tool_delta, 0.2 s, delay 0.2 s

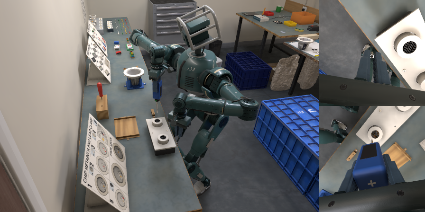R -14 677 1150, 0 100 -1, -38 -1 -93, 42. L 98 835 945, 1 100 0, -80 1 60, 8. Base. Camera 971, 0 57 82, 100 0 0

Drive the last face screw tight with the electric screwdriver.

R405439511501500512490 L498614515500500533497
